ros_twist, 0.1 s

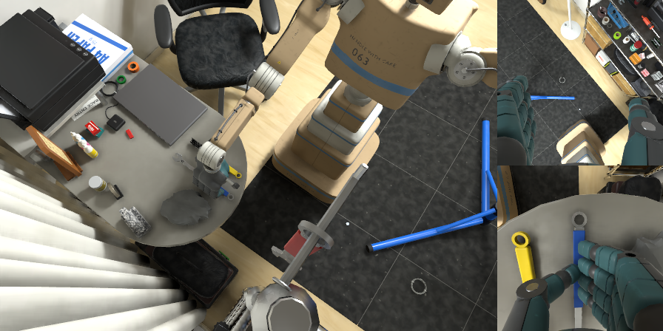R 700 -244 32, 7 0 -100, 100 0 7, 0, tips 0 -12 179, 43 7 183, 14 7 183, -14 7 183, -43 7 183. L 368 602 633, 29 30 -91, 80 -60 6, 156, tips 0 97 180, 43 -93 183, 14 -93 183, -14 -93 183, -43 -93 183. Camera 948 82 1350, -28 -19 -94, -60 80 2

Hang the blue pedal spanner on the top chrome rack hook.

right_twist: {linear: {x: -0.003, y: 0.000, z: 0.107}, angular: {x: 0.00, y: -0.32, z: 0.00}}
right_gripper: {position: 0.000}
right_thumb: {thumb_x: 0.000, thumb_y: 0.000, thumb_z: 0.000}
right_index: {index_x: 0.000, index_y: 0.000, index_z: 0.000}
right_middle: {middle_x: 0.000, middle_y: 0.000, middle_z: 0.000}
right_ring: {ring_x: 0.000, ring_y: 0.000, ring_z: 0.000}
right_little: {little_x: 0.000, little_y: 0.000, little_z: 0.000}
left_twist: {linear: {x: 0.000, y: 0.000, z: 0.000}, angular: {x: 0.00, y: 0.00, z: 0.00}}
left_gripper: {position: 0.156}
left_thumb: {thumb_x: 0.000, thumb_y: 0.000, thumb_z: 0.000}
left_index: {index_x: 0.000, index_y: 0.000, index_z: 0.000}
left_middle: {middle_x: 0.000, middle_y: 0.000, middle_z: 0.000}
left_ring: {ring_x: 0.000, ring_y: 0.000, ring_z: 0.000}
left_little: {little_x: 0.000, little_y: 0.000, little_z: 0.000}
